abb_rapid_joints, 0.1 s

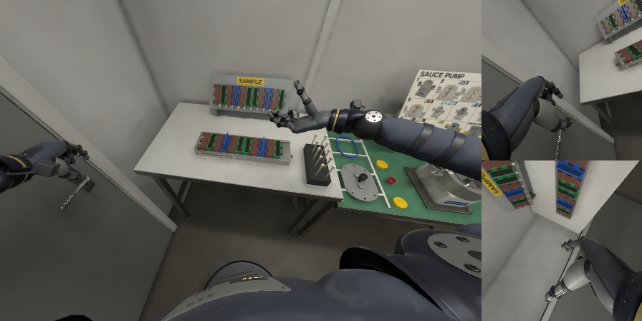R joints 50 85 -59 122 -30 14 -65, 524 -224 391, 61 66 43, 23 38 -90, 96, tips 15 -12 123, 24 105 124, 6 106 125, -10 40 66, -21 39 60. L joints 79 94 -82 130 51 -48 52, 479 375 287, 26 0 -97, -97 0 -26, 29, tips 15 -17 125, 15 -77 125, 6 -44 74, -10 -40 66, -22 -39 60. Torso joints 817. Base. Head -11 52. Camera 124 -14 662, 60 -12 -79, -19 -98 0
T_ROB_R: MoveAbsJ [50.2,84.9,-59.3,122.4,-30.4,14.3,-64.6], vmax, fine, tool0;
T_ROB_R: g_MoveTo 96.0;
T_ROB_R: Set_thumb [15.1,-12.3,123.0];
T_ROB_R: Set_index [23.9,105.4,124.3];
T_ROB_R: Set_middle [6.1,106.3,125.3];
T_ROB_R: Set_ring [-10.1,40.2,65.9];
T_ROB_R: Set_little [-21.1,39.0,59.9];
T_ROB_L: MoveAbsJ [79.3,94.4,-81.9,130.3,50.8,-48.3,51.6], vmax, fine, tool0;
T_ROB_L: g_MoveTo 28.5;
T_ROB_L: Set_thumb [15.1,-16.8,124.6];
T_ROB_L: Set_index [14.9,-76.9,125.0];
T_ROB_L: Set_middle [6.5,-43.7,74.1];
T_ROB_L: Set_ring [-10.0,-40.0,65.8];
T_ROB_L: Set_little [-21.6,-39.5,59.7];
Set_torso [817.1];
Set_base [0.0,0.0,0.0];
Set_head [-11.2,52.0];

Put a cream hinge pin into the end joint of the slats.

T_ROB_R: MoveAbsJ [29.5,82.0,-39.5,120.8,-7.9,10.0,-59.5], vmax, fine, tool0;
T_ROB_R: Set_thumb [14.9,-12.0,123.1];
T_ROB_R: Set_index [23.1,105.7,124.2];
T_ROB_R: Set_middle [6.0,106.3,125.3];
T_ROB_R: Set_ring [-10.7,39.7,66.4];
T_ROB_R: Set_little [-20.8,39.1,59.8];
T_ROB_L: MoveAbsJ [79.0,94.4,-82.2,130.2,50.0,-47.9,52.1], vmax, fine, tool0;
T_ROB_L: Set_thumb [15.1,-16.5,124.4];
T_ROB_L: Set_index [14.9,-76.8,125.0];
T_ROB_L: Set_middle [6.5,-43.7,74.2];
T_ROB_L: Set_ring [-10.0,-40.1,65.6];
T_ROB_L: Set_little [-21.1,-39.6,59.5];
Set_torso [820.5];
